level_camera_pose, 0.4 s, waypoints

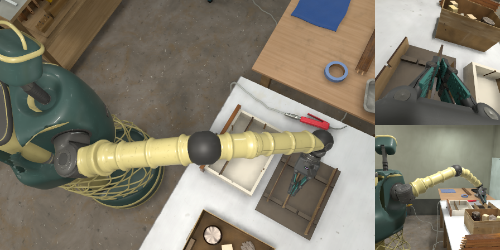R 287 1346 185, -39 61 -69, -86 1 50, 5. Base. Camera 2260, -10 94 33, 99 11 0
R572837296461561431414501550005 B500500500

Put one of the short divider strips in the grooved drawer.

R572829296460561431414501551000
